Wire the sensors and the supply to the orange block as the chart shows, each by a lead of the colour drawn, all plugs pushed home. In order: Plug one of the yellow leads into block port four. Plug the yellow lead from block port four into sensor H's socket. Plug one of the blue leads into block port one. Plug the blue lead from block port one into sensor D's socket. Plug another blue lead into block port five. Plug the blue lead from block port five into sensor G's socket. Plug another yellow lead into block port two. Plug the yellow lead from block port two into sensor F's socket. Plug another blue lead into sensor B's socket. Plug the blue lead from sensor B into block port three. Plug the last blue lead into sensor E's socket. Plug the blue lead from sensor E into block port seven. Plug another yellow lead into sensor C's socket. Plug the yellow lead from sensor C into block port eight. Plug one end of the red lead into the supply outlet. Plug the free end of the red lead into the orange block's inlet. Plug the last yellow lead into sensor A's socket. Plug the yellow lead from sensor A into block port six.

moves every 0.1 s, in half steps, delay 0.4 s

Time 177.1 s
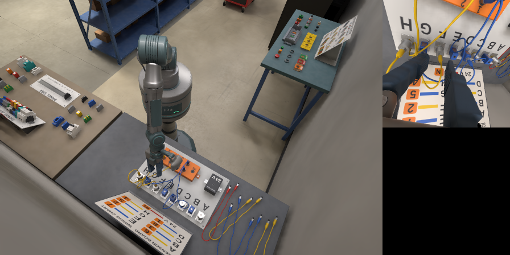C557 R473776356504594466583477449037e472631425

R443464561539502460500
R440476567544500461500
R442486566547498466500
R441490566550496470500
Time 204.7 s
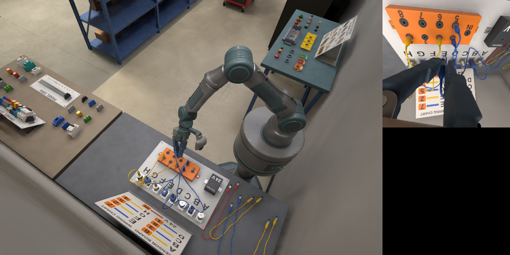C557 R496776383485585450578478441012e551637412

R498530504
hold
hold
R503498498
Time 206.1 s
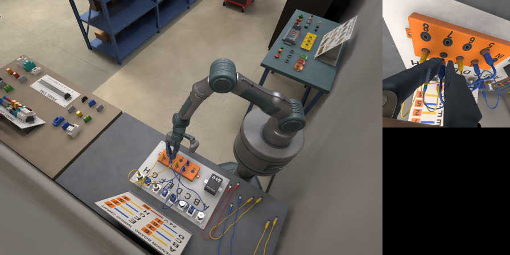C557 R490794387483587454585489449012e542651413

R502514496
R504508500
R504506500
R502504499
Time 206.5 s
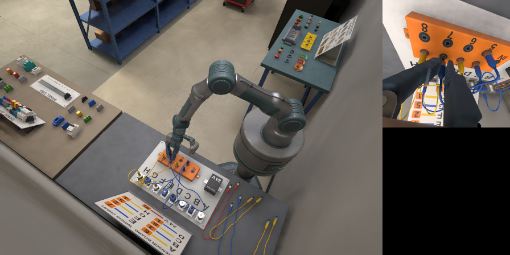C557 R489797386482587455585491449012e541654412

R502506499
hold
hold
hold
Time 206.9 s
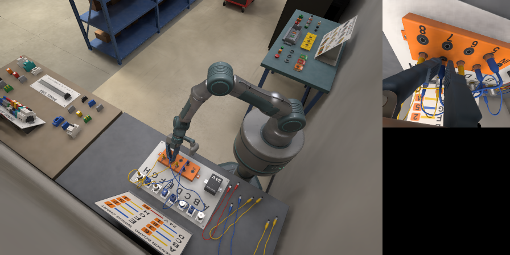C557 R489799386482587455585491448012e540655412

R503506498500500500500
R503512498
R503516498
R503516498
R502518496
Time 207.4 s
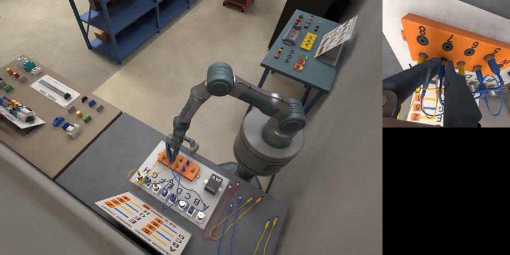C557 R489799386482587455585491449012e540656412

R504518495
hold
hold
R505508497
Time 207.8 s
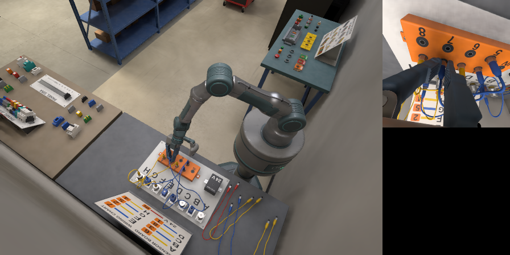C557 R489801386481587454585491448011e539658413

R506504499
R506500499
R506498499
hold
hold
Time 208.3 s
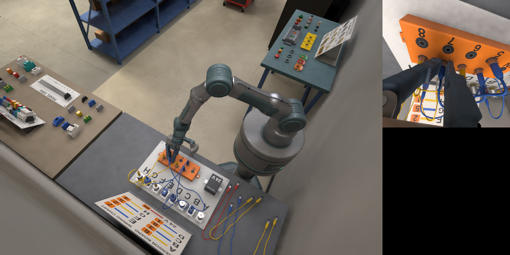C557 R489801386481587454585492449011e539658413

R506498498499500498510
hold
hold
hold
R504496500
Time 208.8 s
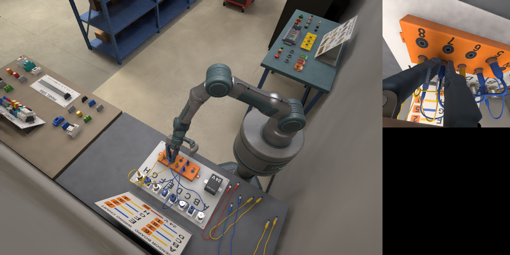C557 R489801386481587455585492448012e539657413

R506492498
R509480504
R513464513501502502500
R522440517497506499500
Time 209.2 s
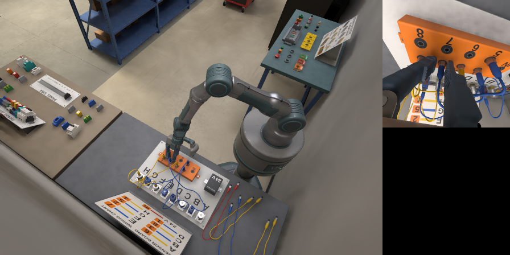C557 R490801386482587454585491449022e539657413

R534416512491508494500
R546406494488508486516
R558408472485504479500
R569422452486500473500
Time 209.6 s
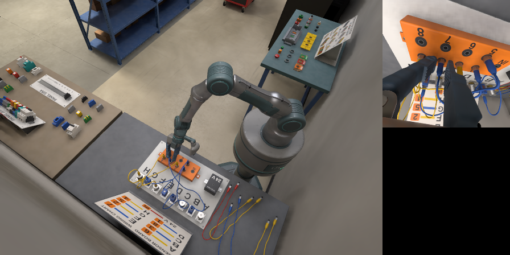C557 R491796388481587455585491448022e542651414

R581440441487496467500
R588458437491492462500
R590474440495490461500
R588484444498488461500
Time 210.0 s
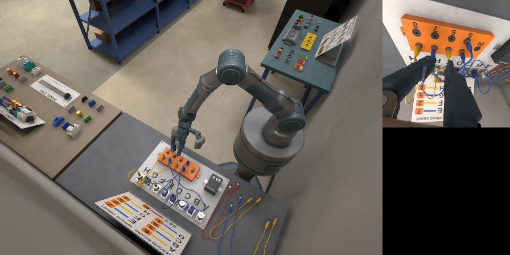C557 R501778385488585448580478445038e552637414

R585490447503486462500
R582494449507484462500
R578498451511482465500
R575498454514482467500
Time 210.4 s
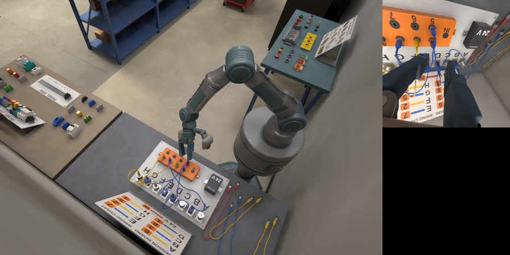C557 R518771374511582444574456450038e555633407

R572498457516480469500
R571498458518480471500
R568498461521478475500
R565496464523476478500
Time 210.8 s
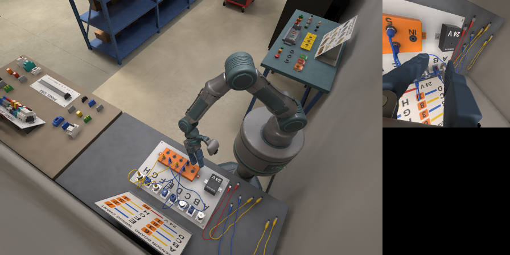C557 R534770363537579452566441454038e554634397

R562496467523476482500
R558498467524476485500
R557498469527476487500
R549500474524478489500
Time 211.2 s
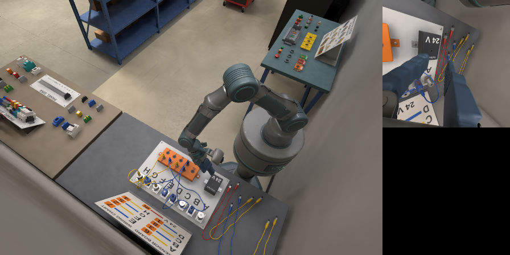C557 R548770355558575470561435455038e554637384

R539500481519482492500
R523500490511488496500
hold
R504498504
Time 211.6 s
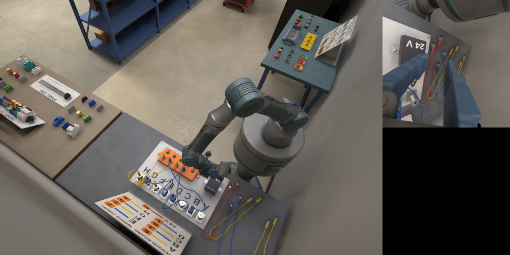C557 R559769348569572495562437453038e557640370

hold
hold
hold
hold
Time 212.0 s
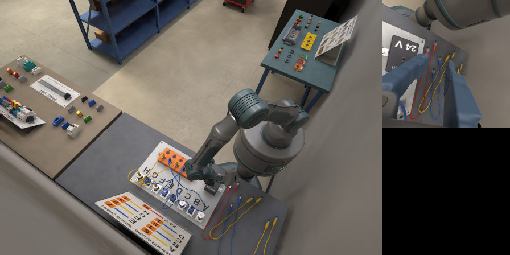C557 R563770346571570505564439453038e558641365

R500498504
hold
hold
R502496504
hold
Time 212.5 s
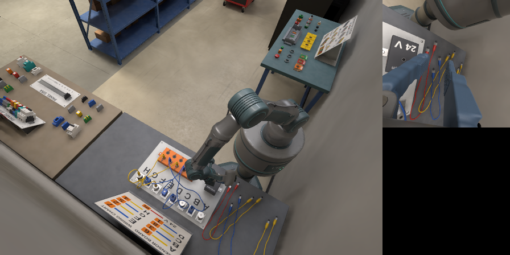C557 R563770346571570505564439453038e558641365

R502498500500498500500
R510498483502492500500
R520498462504484502500
R526500449512480501500
R525502448522478499500
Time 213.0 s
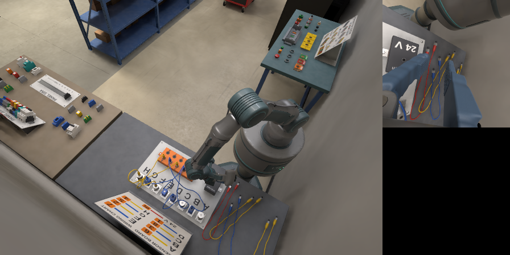C557 R563770346571570505564439453038e558641365

R525506453530478499500
R523510456530478501500
R522516461530480502500
R520522464532480505500
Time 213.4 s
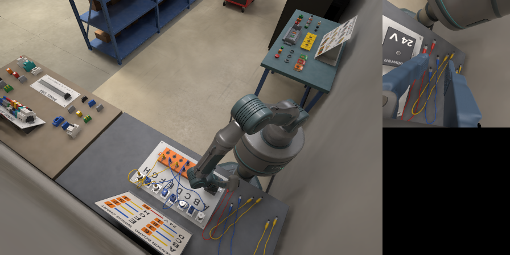C557 R567770338570570517569441457038e562645354

R517528466531482506500
R516532468531482510500
R514536474531484510500
R514540477532486514500
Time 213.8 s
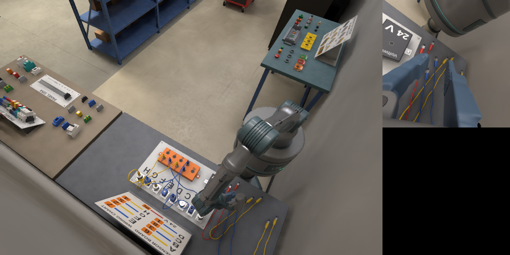C557 R571773329565563542576452456038e568655339

R511542482531488516500
R508544486531488516500
R506544491531488518500
R506546493527488518500
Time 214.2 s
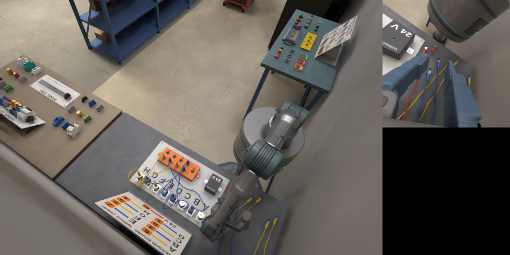C557 R574780322554555564584468457038e574670326

R505548493516492513500
R504546494508494507500
R502528498
R502510500
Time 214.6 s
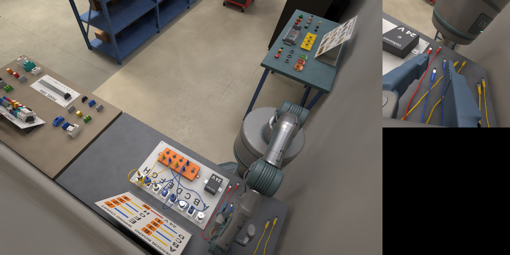C557 R575790319542544579591488459038e579688318

hold
hold
R505510518498502502483
R508524532
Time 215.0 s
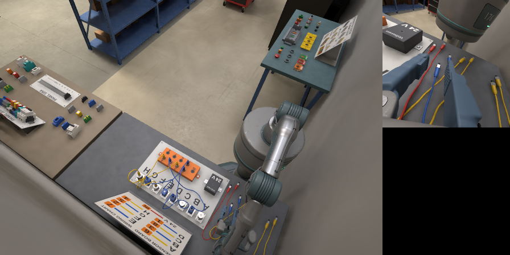C557 R575797317536541584592495462038e581696316

R509532541
R510532537498500500500
R506530523
R503526510
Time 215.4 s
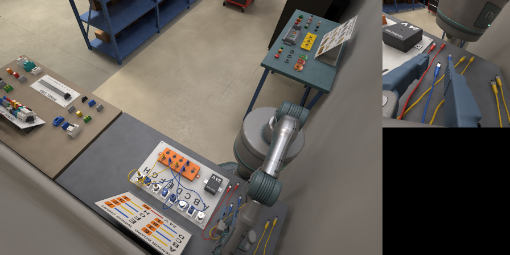C557 R576799319537542583592495462038e580696316

R500520502
R500514500
R500510502
R498508504
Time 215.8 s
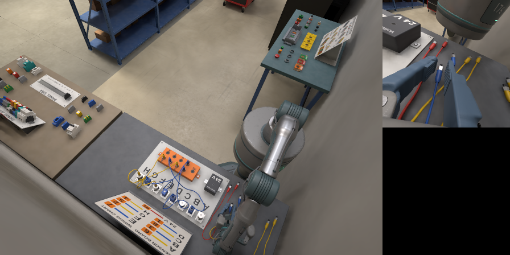C557 R577806325537543583592495462021e579699317

hold
hold
R500502504500500500480
hold
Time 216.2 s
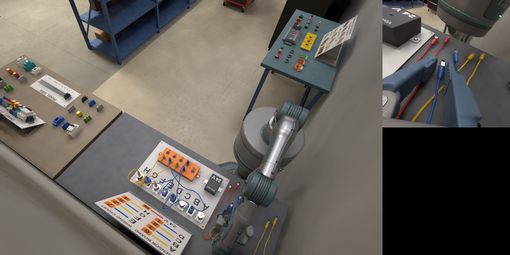C557 R577809325537542583592495462020e579702317

hold
R503502504498500498500
hold
hold
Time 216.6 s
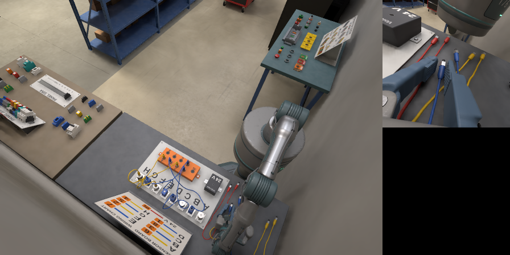C557 R577809325537542583592496461019e579703317

R502496504
R502486504
R502468504
R500448502
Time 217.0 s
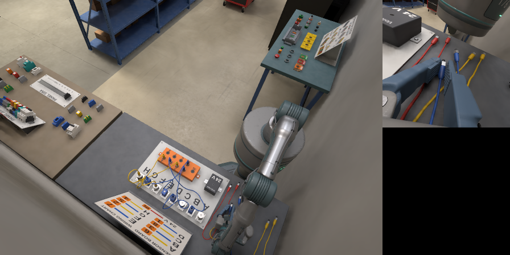C557 R576809325537542583592495461012e579702317

R502450502
R502470502
hold
hold
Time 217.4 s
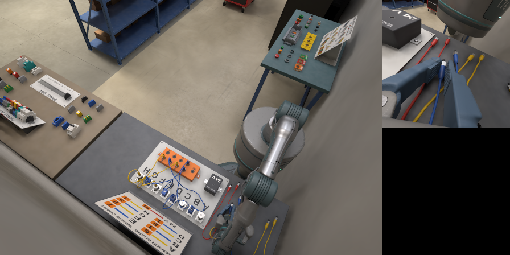C557 R577806325537543582592495461012e579696317

hold
R492476505498498504500
R485452508495496511500
R475436508489486524500
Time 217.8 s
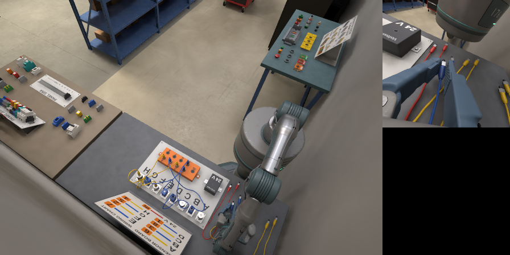C557 R577801325537543582592495461012e579693317

R469434508485474537500
R462432507479468543500
R455432506475470543500
R443434509471472543500
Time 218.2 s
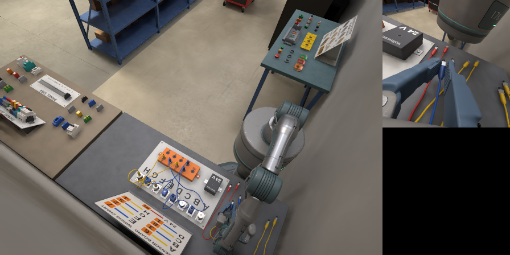C557 R574795326533546582593499463012e580682318

R431438511466474541500
R420444513461478537500
R410454516456484535500
R396468518453490530500
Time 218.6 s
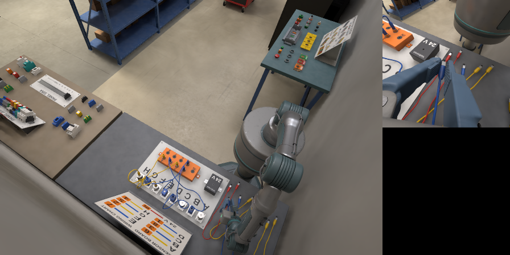C557 R566782327500564577596523481012e589656323

R391480520448492527500
R387490520446496520500
R389494521446500515500
R389498521445504509500
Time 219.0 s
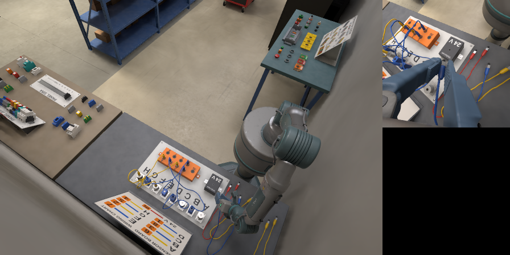C557 R549772330473579555589542484012e589637337

R390498522446506506500
R390496521445506501500
R395496521449506499500
R422498517462504499500
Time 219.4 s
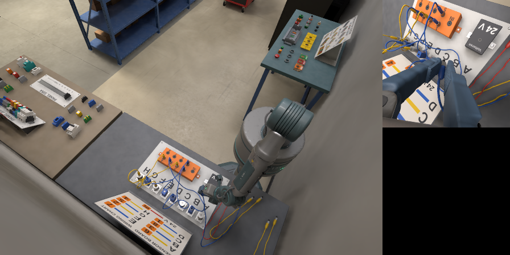C557 R525771333462589523584544469012e580629354

R453500511476502498500
R471500506486500499500
R473500505487500498500
R471502506487500498500
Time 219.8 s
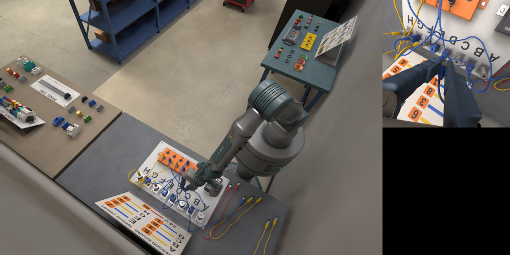C557 R504771337462592492582530451012e568629368

R473504509486500497500
R474504511488500496500
R473506509487500494500
R463524508482498490500
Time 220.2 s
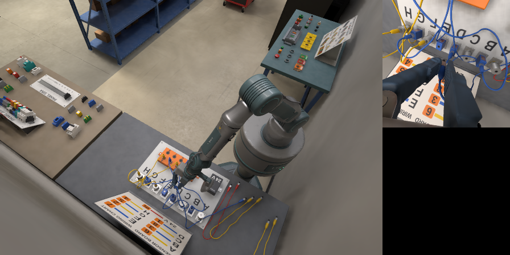C557 R497772338463591482582523448012e564631372

R460544511477496486500
R463558509477494481500
R475558508481494484500
R487550506489496490500
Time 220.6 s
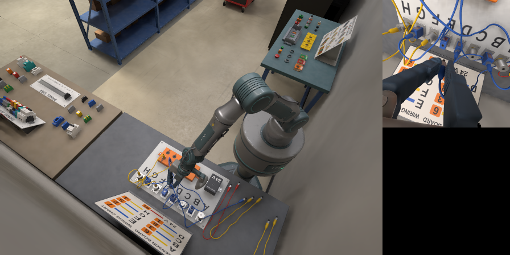C557 R491774339467590473583515447012e558635376

R495534503495500496500
R501516502
R501504502
hold
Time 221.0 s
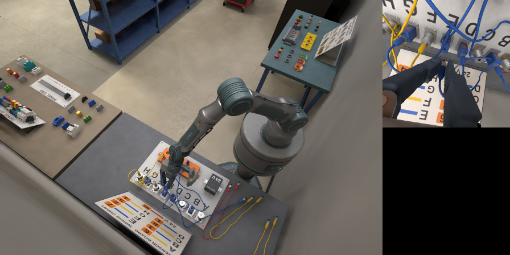C557 R484786341479589460586497449012e547648381

hold
hold
R503508501499500503500
R504518500498500504500
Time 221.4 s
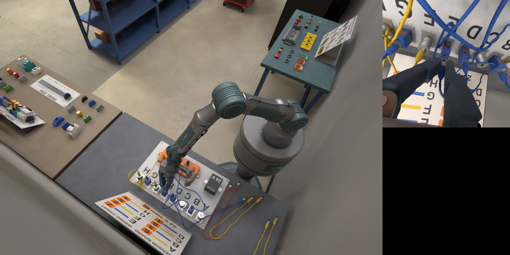C557 R484789341480589459586496449012e545650381

R505520501
R502512503497500502500
R502506503
R501506502
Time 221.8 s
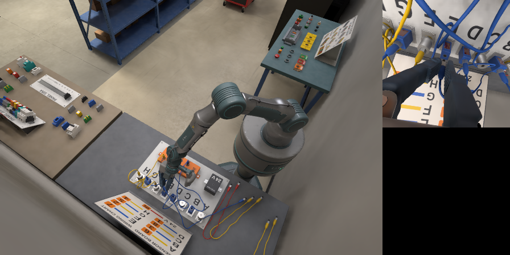C557 R484792341479588458586497449012e544652381

R503506501
R503506501
hold
hold
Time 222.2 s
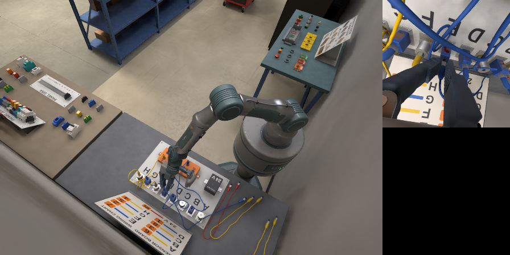C557 R484794341478588457586497449012e543654381

hold
R503506501
R503512501
R502514499
R502516499
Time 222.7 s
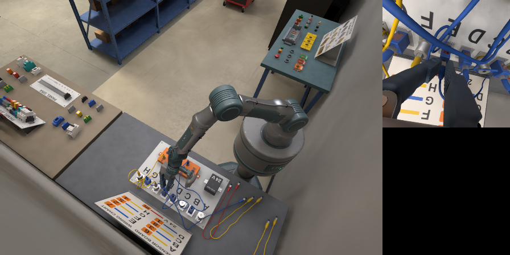C557 R484795341478588457586497449012e543655381

R502518499502500499500
R502520499
hold
R502512499
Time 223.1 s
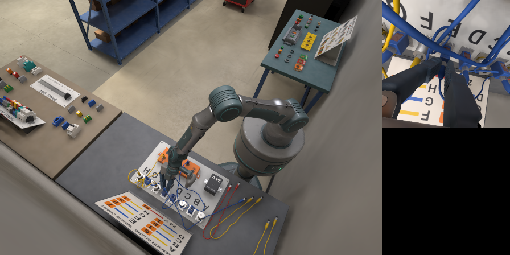C557 R484796341478587457586497449012e542656381

R502508499
R503504501
R503500501
R503498501
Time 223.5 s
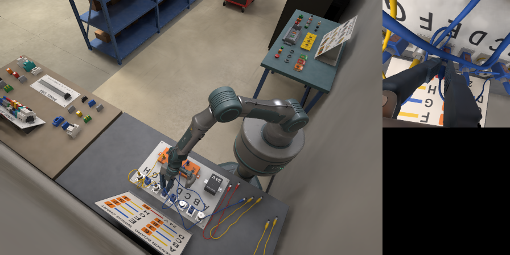C557 R484797341478588457586497449012e542657381

hold
hold
R503498501500500500510
hold
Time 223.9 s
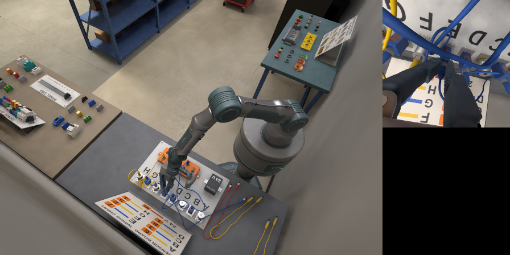C557 R484797341478588458586497449012e542656381

hold
hold
hold
hold
R504496502
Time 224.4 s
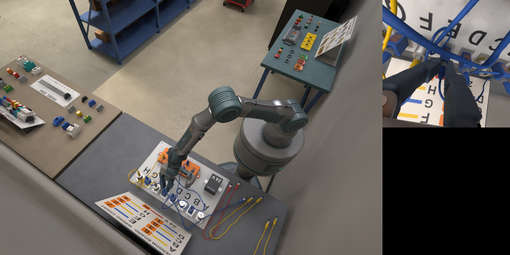C557 R484797341478588458586497449022e542656380

R507494503
R511482507
R516464516500502500500
R522440522505504504500
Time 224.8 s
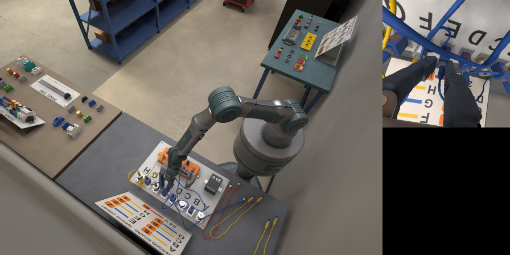C557 R484797341478588458586497449022e542656380

R537422522512506509500
R551416511522506512516
R563424499530506514500
R576440490536502513500
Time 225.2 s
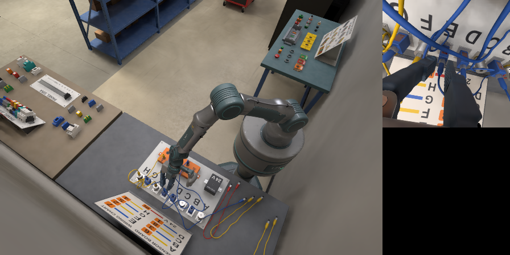C557 R487790343477588459585498448022e546649382

R589460487539498509500
R593478486538496504500
R593490490536494501500
R590496490537494499500
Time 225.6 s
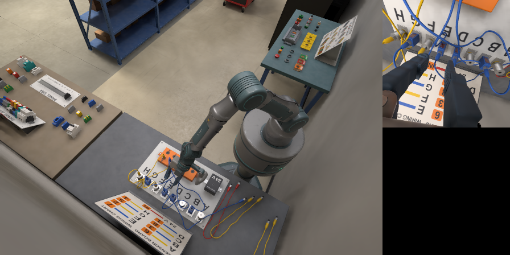C557 R498775344467592477583516446038e562632376

R585498491536494497500
R585500490535494496500
R582500490535494494500
R581500489535494492500
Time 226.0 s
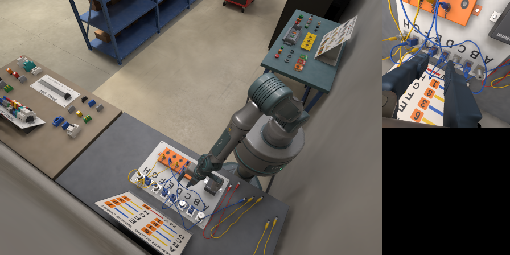C557 R516771341465594500584531455038e574625366

R579498490534494490500
R579498491534494491500
R578498489533496489500
R570500490530496488500
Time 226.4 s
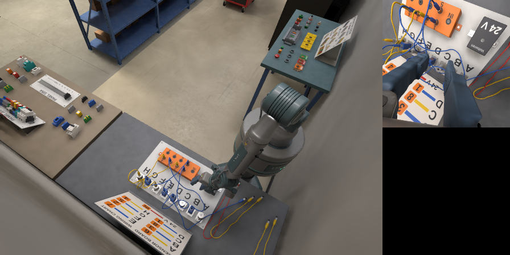C557 R532771338468592522587538468038e583626355

R555502493524498489500
R535502497515500494500
R516500501507500496500
R504498503
